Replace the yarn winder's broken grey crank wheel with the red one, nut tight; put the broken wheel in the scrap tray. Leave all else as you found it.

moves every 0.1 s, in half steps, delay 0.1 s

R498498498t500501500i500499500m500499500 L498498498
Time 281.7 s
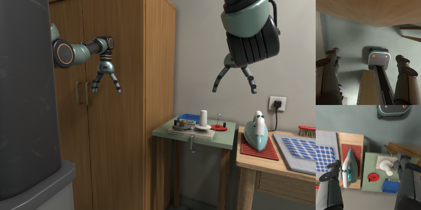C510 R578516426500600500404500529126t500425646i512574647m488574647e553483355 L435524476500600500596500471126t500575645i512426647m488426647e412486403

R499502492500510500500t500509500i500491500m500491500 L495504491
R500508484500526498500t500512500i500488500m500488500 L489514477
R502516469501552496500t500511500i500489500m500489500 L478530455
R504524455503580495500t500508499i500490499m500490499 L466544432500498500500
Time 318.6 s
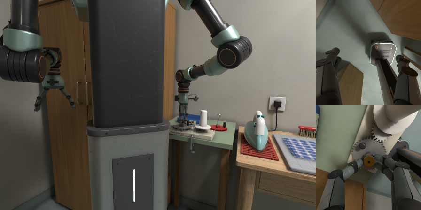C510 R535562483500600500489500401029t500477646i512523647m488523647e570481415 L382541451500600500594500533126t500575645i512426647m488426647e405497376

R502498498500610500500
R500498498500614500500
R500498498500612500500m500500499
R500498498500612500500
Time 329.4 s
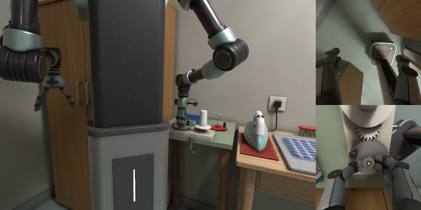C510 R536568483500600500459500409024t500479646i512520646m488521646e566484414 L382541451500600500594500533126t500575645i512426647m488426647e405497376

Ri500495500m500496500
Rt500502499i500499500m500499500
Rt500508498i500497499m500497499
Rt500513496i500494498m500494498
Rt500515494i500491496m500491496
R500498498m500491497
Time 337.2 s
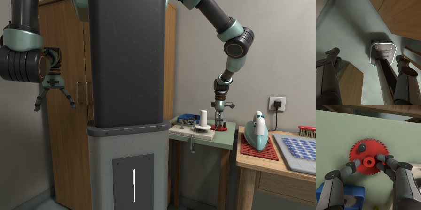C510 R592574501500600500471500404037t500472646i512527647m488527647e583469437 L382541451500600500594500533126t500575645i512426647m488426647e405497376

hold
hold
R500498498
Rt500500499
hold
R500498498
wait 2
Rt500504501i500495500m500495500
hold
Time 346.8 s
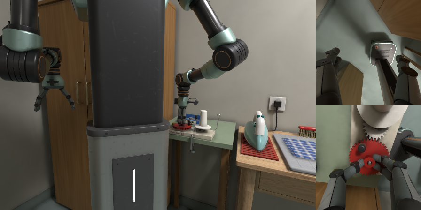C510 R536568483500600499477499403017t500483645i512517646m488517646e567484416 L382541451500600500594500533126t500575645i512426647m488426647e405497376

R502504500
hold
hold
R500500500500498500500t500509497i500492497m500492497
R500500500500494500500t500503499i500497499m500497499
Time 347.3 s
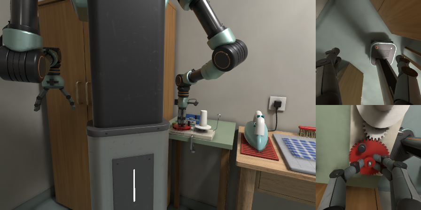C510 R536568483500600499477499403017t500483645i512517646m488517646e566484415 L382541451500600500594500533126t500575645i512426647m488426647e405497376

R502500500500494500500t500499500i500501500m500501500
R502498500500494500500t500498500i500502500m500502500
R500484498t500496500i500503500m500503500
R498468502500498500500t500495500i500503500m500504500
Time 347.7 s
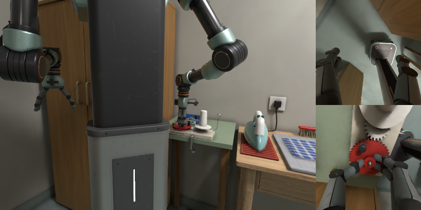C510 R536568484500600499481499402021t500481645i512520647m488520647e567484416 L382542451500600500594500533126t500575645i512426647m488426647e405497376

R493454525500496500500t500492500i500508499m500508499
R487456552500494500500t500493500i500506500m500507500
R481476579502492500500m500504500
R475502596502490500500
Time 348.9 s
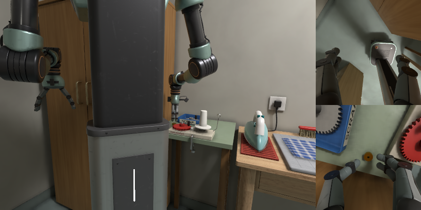C510 R528569515500600500493500400038t500472645i512527647m488527647e548492440 L382541451500600500594500533126t500575645i512426647m488426647e405497376

hold
hold
hold
hold
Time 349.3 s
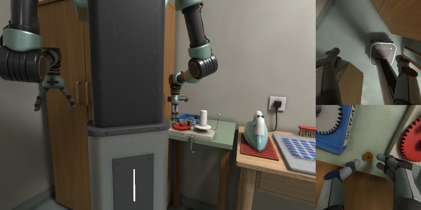C510 R528569515500600500493500400038t500472645i512527647m488527647e548492440 L382542451500600500594500533126t500575645i512426647m488426647e405497376

R500518500
R500538500
R498540500
R500530500
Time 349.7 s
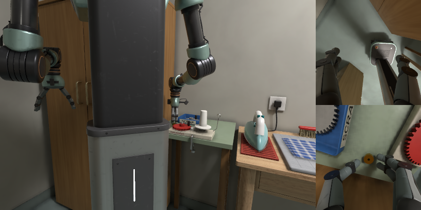C510 R528575515500600499492499400038t500472645i512527647m488527647e546493442 L382541451500600500594500533126t500575645i512426647m488426647e405497376

R500514500
hold
hold
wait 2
Rt500504500i500495500m500495500
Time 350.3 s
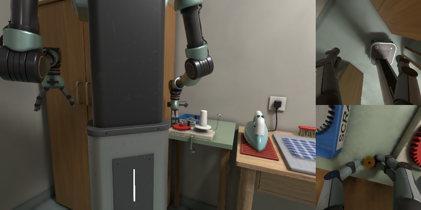C510 R528577516500600500493500400038t500472645i512527647m488527647e545493442 L382541451500600500594500533126t500575645i512426647m488426647e405497376

hold
Rt500504500i500495500m500495500
Rt500504500i500495500m500495500
Rt500504500i500495500m500495500
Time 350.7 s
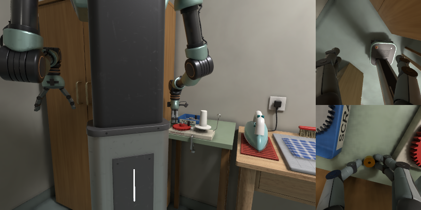C510 R528577516500600500493500400028t500477645i512522647m488521647e545493442 L382541451500600500594500533126t500575645i512426647m488426647e405497376

Rt500504500i500495500m500495500
Rt500504500i500495500m500495500
Rt500504500i500495500m500495500
Rt500501500i500499500m500499500
Rt500505498i500496498m500497498
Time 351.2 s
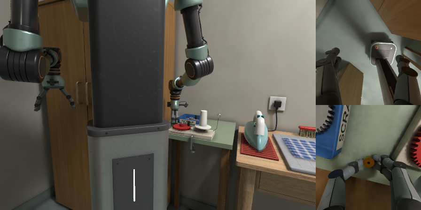C510 R528577516500600500493500400020t500480646i512517647m488517647e545493442 L382541451500600500594500533126t500575645i512426647m488426647e405497376

Rt500510496i500493497m500493497
Rt500513495i500490496m500490496
R500490498m500491497
R500474498502498500500m500491497
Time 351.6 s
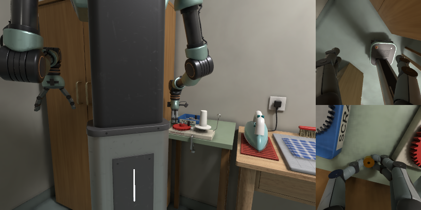C510 R528576516500600500493500400018t500482645i512516646m488516646e545493442 L382542451500600500594500533126t500575645i512426647m488426647e405497376

R501448494502492500500
R502420488500486500500
R508410469500480500500
R515414445500474500500
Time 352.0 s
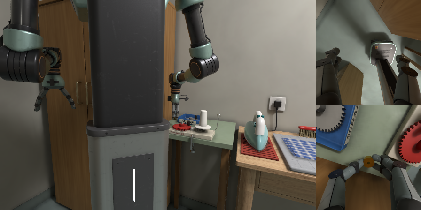C510 R529562513500600501502501400018t500482645i512516646m488516646e553491438 L382542451500600500594500533126t500575645i512426647m488426647e405497376

R519438419498472500500
R523468400498472500500
R523494392498472500500
R524514396500474500500
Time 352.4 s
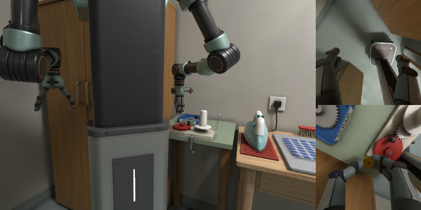C510 R532554496501600500520500402018t500482645i512516646m488516646e565485428 L382541451500600500594500533126t500575645i512426647m488426647e405497376

R518526423500482502500
R510532456500490502500
R502526486498496500500
R499514496
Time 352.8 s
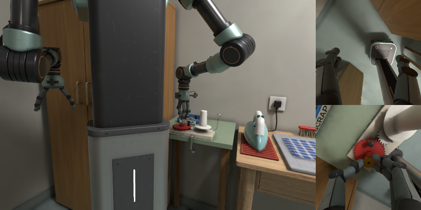C510 R536560483500600500531500405017t500482645i512516646m488516646e572480416 L382541451500600500594500533126t500575645i512426647m488426647e405497376

hold
hold
hold
hold
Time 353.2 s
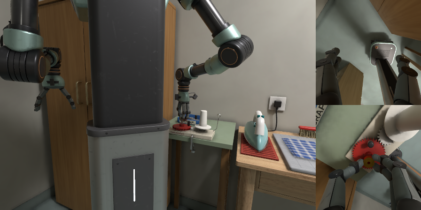C510 R535561483500600500531500405017t500482645i512516646m488516646e571480416 L382541451500600500594500533126t500575645i512426647m488426647e405497376

R500500498
R498502498498500498500
R498504498
R500506500500500500500
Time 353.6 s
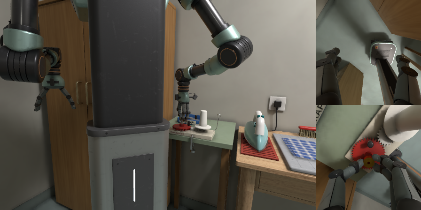C510 R535561483501600498531498405017t500482645i512516646m488516646e570481416 L382541451500600500594500533126t500575645i512426647m488426647e405497376

R502508498
R500508498
R500506498
R500504498
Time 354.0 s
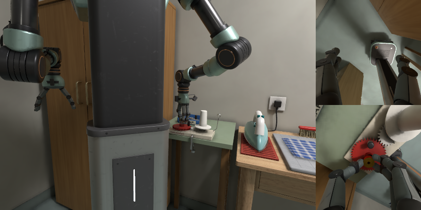C510 R535563483500600499531499405017t500482645i512516646m488516646e569482415 L382541451500600500594500533126t500575645i512426647m488426647e405497376

R500502498500508500500
R500500500500520500500
R502498500500538500500
R502498500500558500500
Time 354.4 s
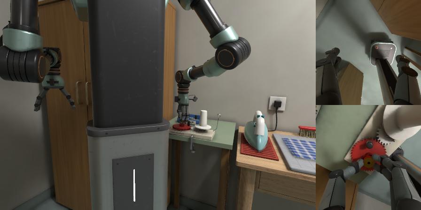C510 R535564483500600499517499401017t500482645i512516646m488516646e569482416 L382541451500600500594500533126t500575645i512426647m488426647e405497376

R502500500500582500500
R502500498500600500500
R502500498500610500500
R502500498500614500500
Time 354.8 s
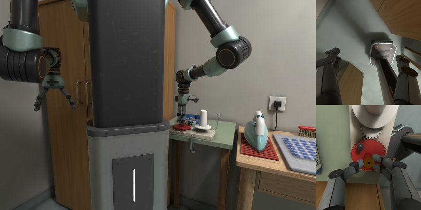C510 R536564483499600499452499412017t500482645i512516646m488516646e570481416 L382541451500600500594500533126t500575645i512426647m488426647e405497376

R502500498500614500500
R502498498500614500500
R502498498500612500500
R502500498500614500500
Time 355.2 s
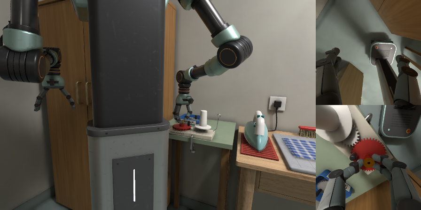C510 R536564483499600500403499476017t500482645i512516646m488516646e570481415 L382542451500600500594500533126t500575645i512426647m488426647e405497376

R501500496500614500500
R501500496500612500500
R501500496500614500500
R501500496500614500500
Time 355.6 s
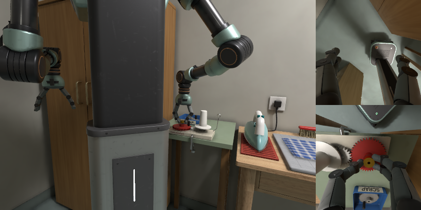C510 R536564483499600501416499555017t500482645i512516646m488516646e570481414 L382541451500600500594500533126t500575645i512426647m488426647e405497376

R499500496500612500500
R499500496500614500500
R500498498500614502500
R500498498500614502500
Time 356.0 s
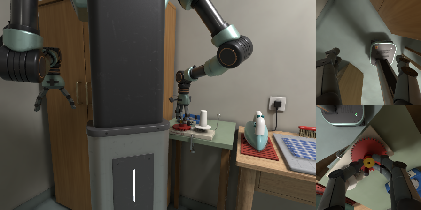C510 R536564482500600502473498596017t500482645i512516646m488516646e570481414 L382542451500600500594500533126t500575645i512426647m488426647e405497376

R500500498500614500500
R498500498500614500500
R498500498500612500500
R500500498500614500500
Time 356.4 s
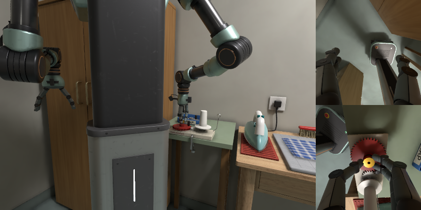C510 R535564482501600501551498586017t500482645i512516646m488516646e569481414 L382541451500600500594500533126t500575645i512426647m488426647e405497376

R500498500500616500500
R500498500500612500500
R500500500500614500500
R500500500500612502500
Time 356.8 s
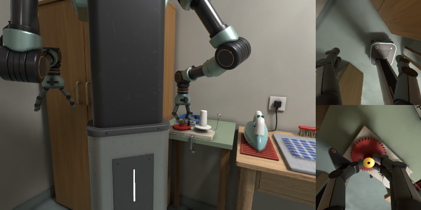C510 R535564483502600500599498510017t500482645i512516646m488516646e568482414 L382542451500600500594500533126t500575645i512426647m488426647e405497376

R500500500500614500500
R500500500500606500500
R500498500500590500500
R500498500500566500500
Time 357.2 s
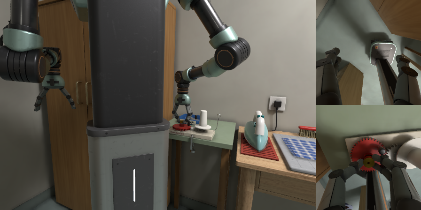C510 R535564483501600499579499439017t500482645i512516646m488516646e568482415 L382541451500600500594500533126t500575645i512426647m488426647e405497376

R500500500500536500500
hold
hold
hold
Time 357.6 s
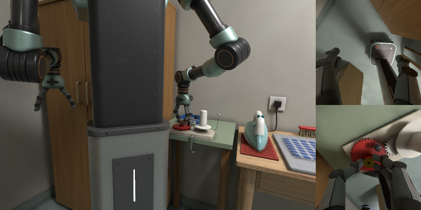C510 R535564483501600499568499427017t500482645i512516646m488516646e568482415 L382541451500600500594500533126t500575645i512426647m488426647e405497376

R500498498500498500500t500506498i500495499m500495499
R502496498500494500500t500499500i500499500m500499500
R502496500500492500500t500498500i500501500m500502500
R500496500500486500500t500498500i500503500m500503500
R500492498500472500500t500497500i500504500m500504500
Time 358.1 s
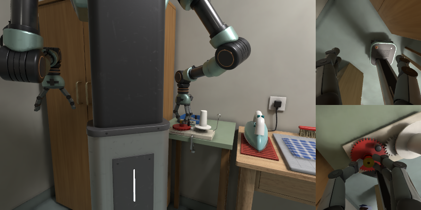C510 R535563483501600499572499430021t500479645i512517647m488517647e569482415 L382541451500600500594500533126t500575645i512426647m488426647e405497376

R500490498500452500500
R499494496500424500500t500499500i500503500m500503500
R497496496502402500500t500499500i500503500
R497498496502392500500i500502500m500502500
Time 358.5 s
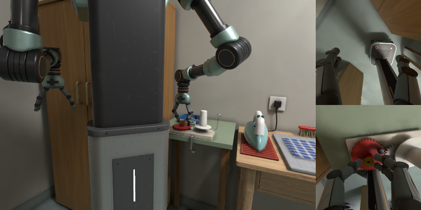C510 R535562483501600499594498467027t500477645i512521647m488521647e569482415 L382541451500600500594500533126t500575645i512426647m488426647e405497376

R499498496500390500500
R500498498500390500500
R502498498500392500500
R502500498500390500500
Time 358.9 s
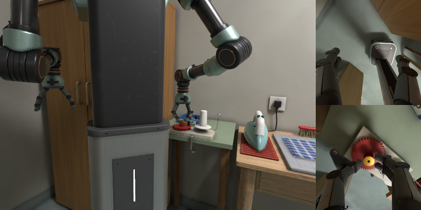C510 R535562483501600501590498544029t500477645i512523647m488523647e569481414 L382541451500600500594500533126t500575645i512426647m488426647e405497376

R502500498500390500500
R502498498500392500500
R500498498500388500500
R500498498500390500500
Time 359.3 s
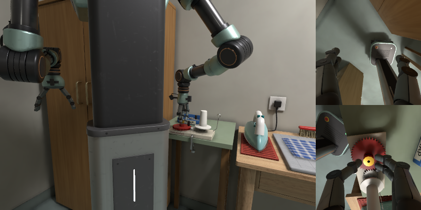C510 R536562482501600501531499595029t500476645i512523647m488523647e570481414 L382541451500600500594500533126t500575645i512426647m488426647e405497376

R502498498500390500500
R502498498500388500500
R502498498500390500500
R502500500500392500500
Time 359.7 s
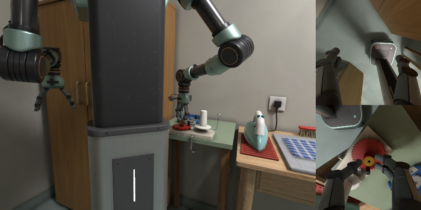C510 R536562482500600501453499588029t500476645i512523647m488523647e571480414 L382541451500600500594500533126t500575645i512426647m488426647e405497376

R502500500500390500500
R500498500500388500500
R500498500500388500500
R500498500500392500500
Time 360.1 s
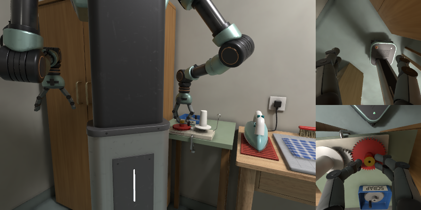C510 R536562483499600500404499528029t500476645i512523647m488523647e572480415 L382541451500600500594500533126t500575645i512426647m488426647e405497376

R498498500500388500500
R498498500500392500500
R498498500500390502500t500499500
R500498500500390502500
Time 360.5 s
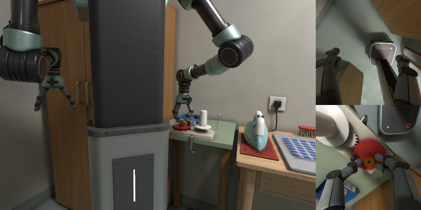C510 R536562483499600499414499450029t500477645i512523647m488523647e571480416 L382541451500600500594500533126t500575645i512426647m488426647e405497376

R500498500502392500500
R498498498502392500500
R498498498502392500500
R498498498500408500500
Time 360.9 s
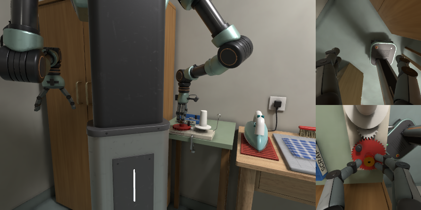C510 R536562483499600499475499403030t500476645i512523647m488523647e571481416 L382541451500600500594500533126t500575645i512426647m488426647e405497376

R498500498500426500500
R500504498500448500500
R500506498500466500500
R500504498500482500500
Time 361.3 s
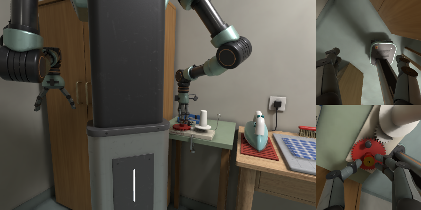C510 R535563483500600499521499402030t500476645i512523647m488523647e570481416 L382541451500600500594500533126t500575645i512426647m488426647e405497376

hold
hold
hold
hold
R500498498500502500500t500504500i500495500m500495500
